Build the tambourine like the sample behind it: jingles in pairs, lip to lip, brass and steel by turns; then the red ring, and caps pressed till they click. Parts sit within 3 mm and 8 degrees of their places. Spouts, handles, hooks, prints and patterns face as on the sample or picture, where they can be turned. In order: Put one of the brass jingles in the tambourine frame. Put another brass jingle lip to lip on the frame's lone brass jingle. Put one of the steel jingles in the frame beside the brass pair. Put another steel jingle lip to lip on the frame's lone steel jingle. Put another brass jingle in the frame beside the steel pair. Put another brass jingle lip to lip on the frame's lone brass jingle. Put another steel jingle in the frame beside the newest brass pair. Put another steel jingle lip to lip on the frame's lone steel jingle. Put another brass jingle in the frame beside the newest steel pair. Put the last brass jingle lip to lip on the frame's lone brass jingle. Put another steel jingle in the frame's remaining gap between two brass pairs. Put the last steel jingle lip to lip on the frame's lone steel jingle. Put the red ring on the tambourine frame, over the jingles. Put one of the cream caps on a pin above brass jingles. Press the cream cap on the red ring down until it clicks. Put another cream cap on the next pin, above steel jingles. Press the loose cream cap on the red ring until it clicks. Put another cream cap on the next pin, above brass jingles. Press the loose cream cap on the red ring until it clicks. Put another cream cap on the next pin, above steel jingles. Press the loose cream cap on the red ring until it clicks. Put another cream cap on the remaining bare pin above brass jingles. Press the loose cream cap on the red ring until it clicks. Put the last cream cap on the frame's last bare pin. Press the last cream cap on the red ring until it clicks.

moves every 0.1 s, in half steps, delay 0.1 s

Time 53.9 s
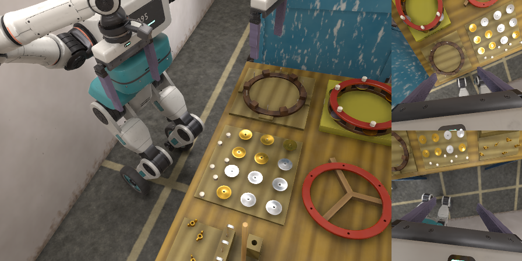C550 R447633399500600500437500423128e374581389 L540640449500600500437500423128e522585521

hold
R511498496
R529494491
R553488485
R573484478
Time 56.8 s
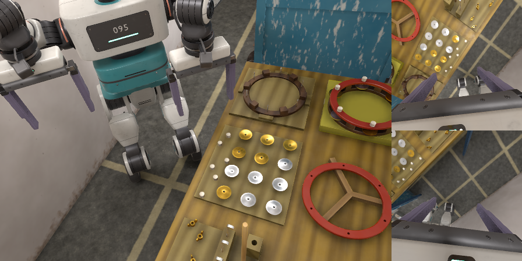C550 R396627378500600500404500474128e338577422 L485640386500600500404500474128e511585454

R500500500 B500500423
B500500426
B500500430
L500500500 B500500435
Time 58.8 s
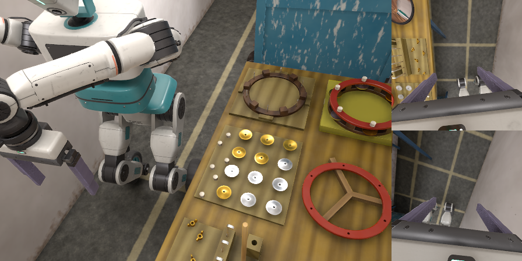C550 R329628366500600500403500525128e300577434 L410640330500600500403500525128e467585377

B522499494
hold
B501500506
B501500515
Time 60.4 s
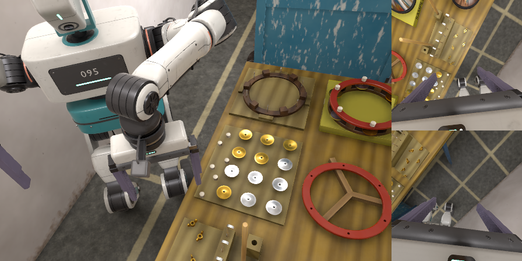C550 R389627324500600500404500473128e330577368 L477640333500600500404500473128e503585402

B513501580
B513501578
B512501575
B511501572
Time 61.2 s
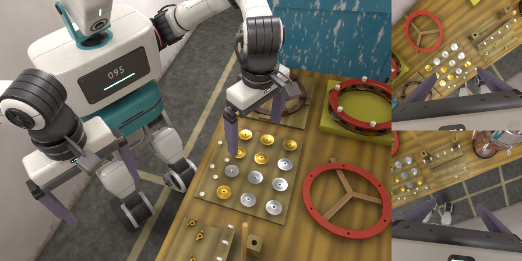C550 R447627320500600500423500436128e376577336 L524640364500600500423500436128e519585438

B506501539
B505500530
R497500499 L497500499 B503500520
L498500496 B502500511
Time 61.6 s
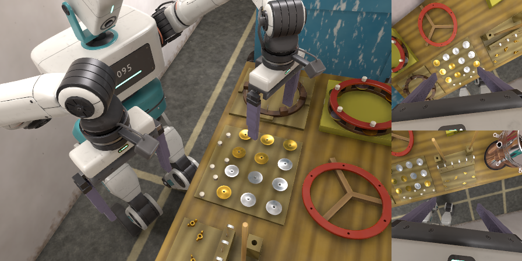C550 R460627322500600500430500429128e388577331 L532640374500600500430500429128e521585447

R497500499 L498500496
hold
hold
hold
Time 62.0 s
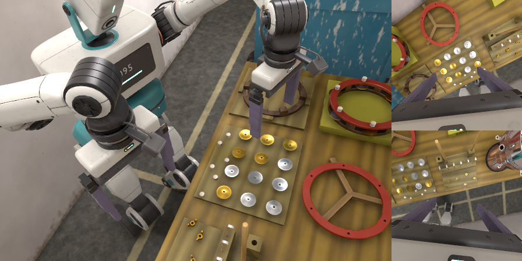C550 R461627322500600500430500428128e388577331 L532640374500600500430500428128e521585447

hold
L501518511500494500460
L504540523500488500460
L509562536500486500460
L511578544500486500500
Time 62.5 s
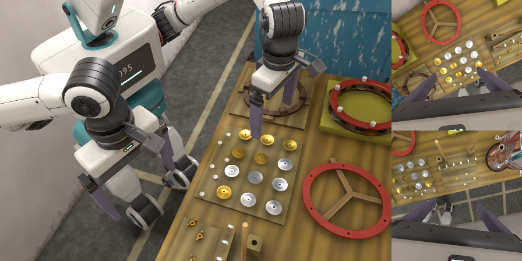C550 R461627322500600500430500428128e388577331 L533646377500600500435500424128e524587453

L509588550500486500500e529522553
L510590552501486502500e526524552
L510590552500486500460e524528548
L510592552500486500466e523530547
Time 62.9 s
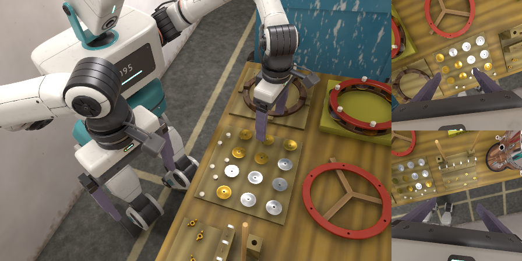C550 R461627322500600500430500428128e388577331 L535665388500600500443500418079e530593464

L510590552500486500500e521532543
L510588552501486502500e519534540
L509580545501486502500e520544537
L507570537500486500500e517544532
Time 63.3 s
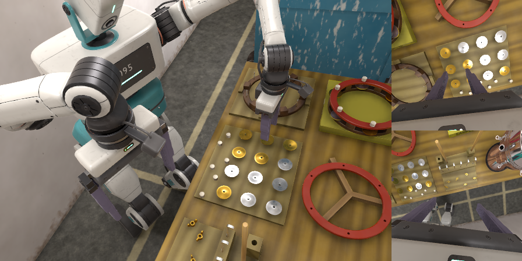C550 R461627322500600500430500428128e388577331 L537684399500600500452500412056e535601473

L504554523499486498500
L502540512500486500500
L502520504
hold
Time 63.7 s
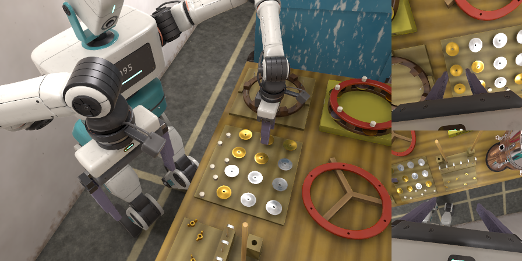C550 R461627322500600500430500428128e388577331 L538695404500600500461500408056e536605476

hold
hold
hold
L500512500
L500524500
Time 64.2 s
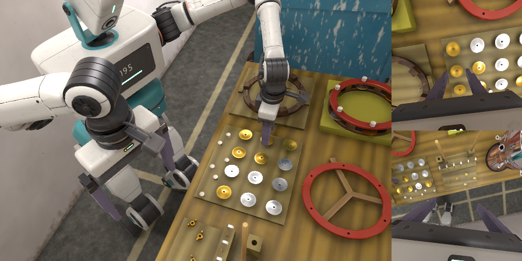C550 R461627322500600500430500428128e388577331 L538696404500600500461500408056e537606475

L502526499
L502522499
L500512500e504514503
L500504500
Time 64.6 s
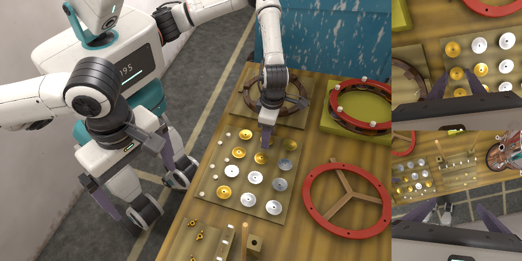C550 R461627322500600500430500428128e388577331 L538701404500600500461500408056e537608475

hold
L500500500500498500484
hold
L500500500500500500500
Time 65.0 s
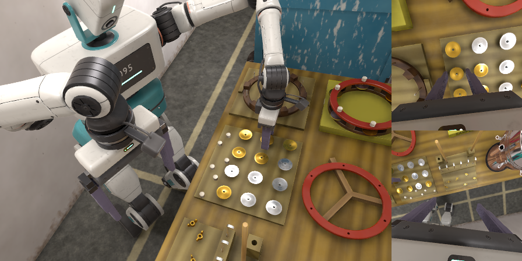C550 R461627322500600500430500428128e388577331 L538701404500600500462500407056e537609475

hold
hold
hold
L501478502500500500497
L501458506
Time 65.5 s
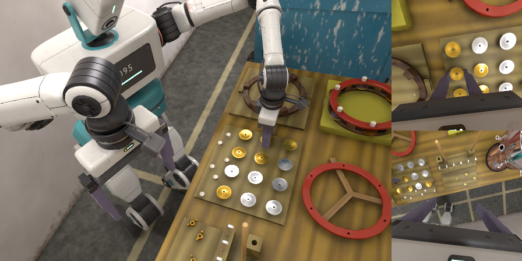C550 R461627322500600500430500428128e388577331 L538701404500600500462500408042e537608475

L504454532
L509460561
L513468586
L514476597
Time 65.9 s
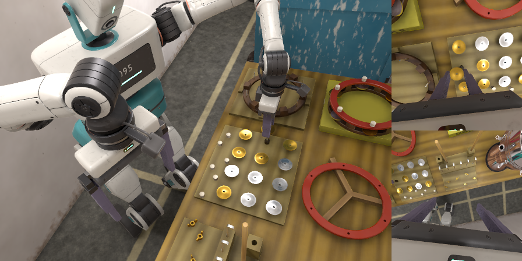C550 R461627322500600500430500428128e388577331 L540691413500600499462499408042e536608490

L512482594e481534595
L511486583
L509498559
L507508533
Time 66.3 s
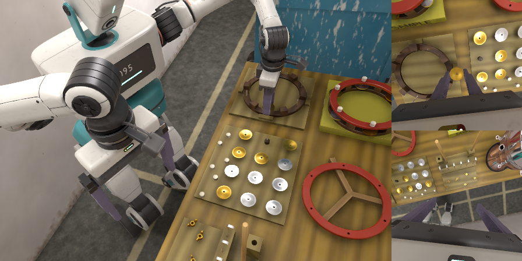C550 R461627322500600500430500428128e388577331 L543687432500600499462499408042e531614507

L503508514
hold
hold
hold
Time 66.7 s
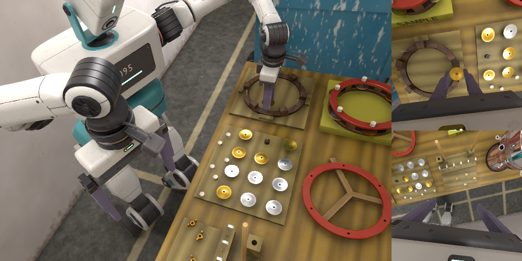C550 R461627322500600500430500428128e388577331 L543689435500600500462500408042e531615509

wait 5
L500504500
L502508499
L502514499
L500520500
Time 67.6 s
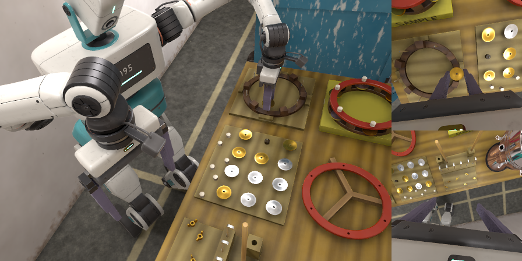C550 R461627322500600500430500428128e388577331 L543690434500600500462500408042e531616508

L500528500
L500532500
L500534500
L500530500e503516501
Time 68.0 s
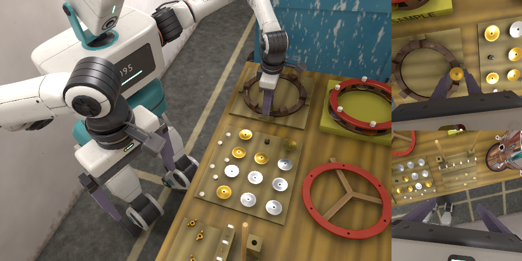C550 R461627322500600500430500428128e388577331 L543697434500600500462500408042e532617508

L500518500
hold
hold
hold
L500500500500500500510
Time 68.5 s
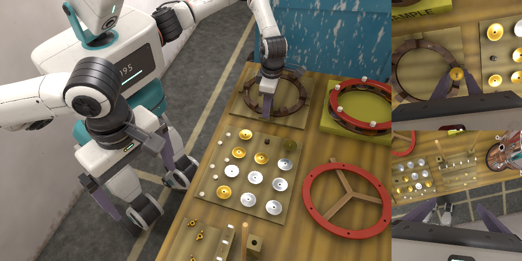C550 R461627322500600500430500428128e388577331 L543699434500600500462500408042e532619508

L500500500500500500508
hold
hold
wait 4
L500478500
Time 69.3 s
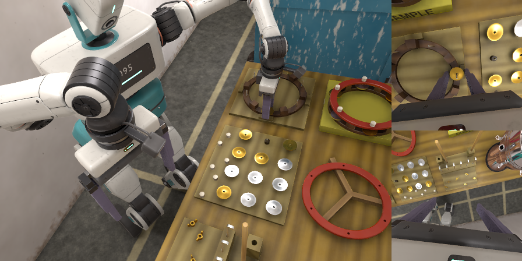C550 R461627322500600500430500428128e388577331 L543699434500600500462500408050e532619508

L499454498
L496440489
L493442470500500500505
L487468439
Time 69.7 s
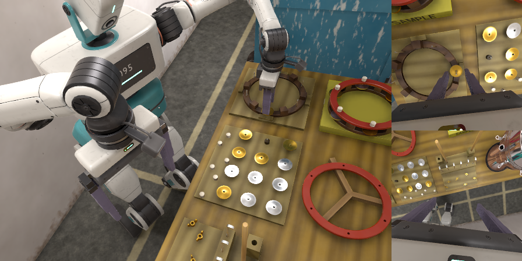C550 R461627322500600500430500428128e388577331 L543689433500600500462500408050e532616506

L478498410e524464411
L474516398
L475516395
L475516395
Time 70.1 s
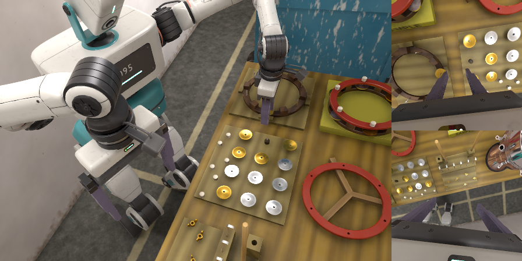C550 R461627322500600500430500428128e388577331 L538689413500600500462500408055e537610484

L474516398
L475514404
L480514418e492496418
L487520443
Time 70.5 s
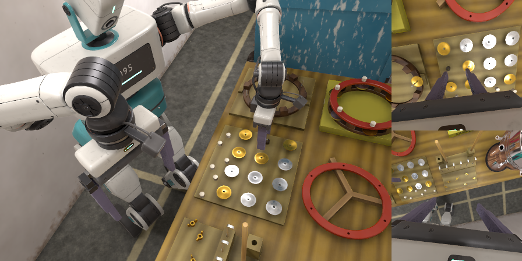C550 R461627322500600500430500428128e388577331 L533692392500600501462500408055e537609463

L493524470
L498516488
L501506497
hold
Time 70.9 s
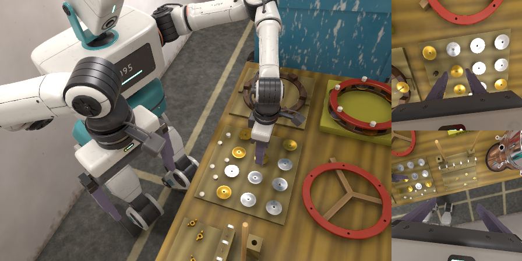C550 R461627322500600500430500428128e388577331 L531696386500600500462500408055e536610459

hold
L500510500
L500522500
L500526500
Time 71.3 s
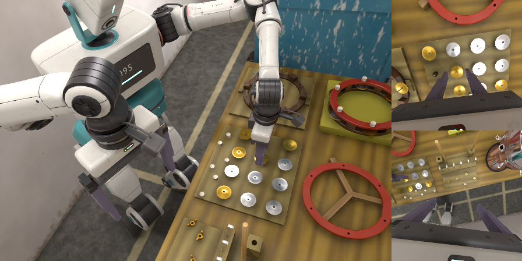C550 R461627322500600500430500428128e388577331 L531698386500600500462500408055e536611459

L500522500
L501514502
hold
L500500500
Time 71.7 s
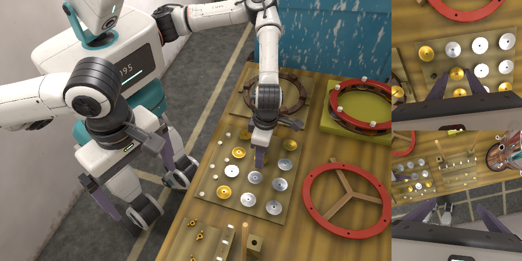C550 R461627322500600500430500428128e388577331 L531701386500600500462500408055e537613458

L500500500500500500484
hold
hold
hold
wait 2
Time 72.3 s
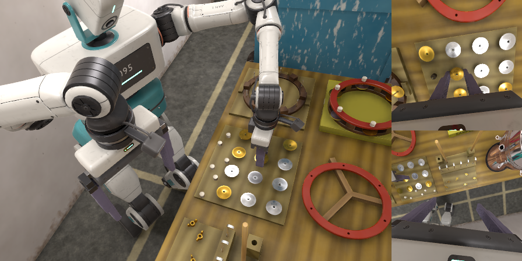C550 R461627322500600500430500428128e388577331 L531701386500600500462500408042e537613458

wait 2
L500480500
L500460504
L505456527
L514464554
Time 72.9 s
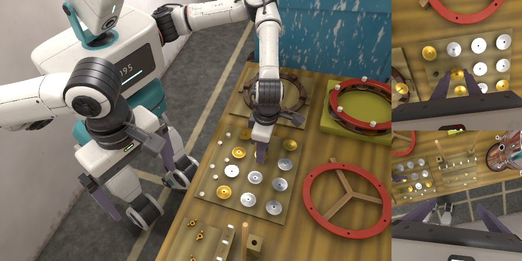C550 R461627322500600500430500428128e388577331 L532695388500600500462500408042e537610462

L520474578
L522482590
L523488597e497500595
L526488597e491504596
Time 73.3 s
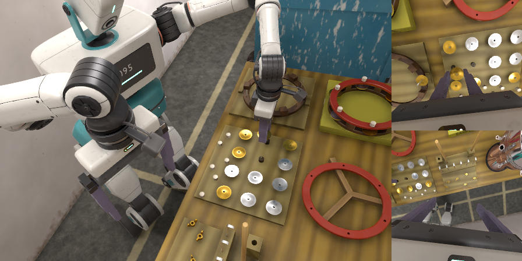C550 R461627322500600500430500428128e388577331 L537690407500600499462499408042e537610482

L524488598e486512595
L523488597
L521490584
L517492568
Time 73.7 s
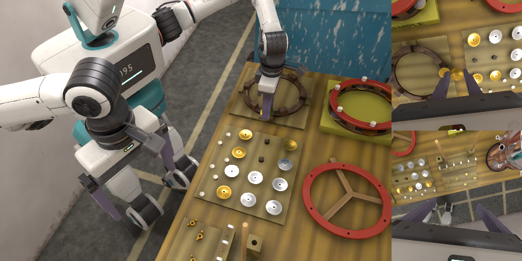C550 R461627322500600500430500428128e388577331 L542688427500600499462499408042e533614502

L512502546
L508510527
L504510511
hold
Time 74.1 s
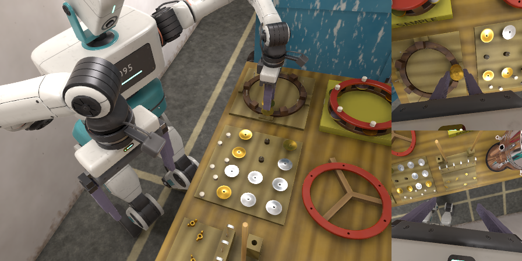C550 R461627322500600500430500428128e388577331 L543689434500600500462500408042e531617509

hold
L500500500
hold
L500504500
L500508500
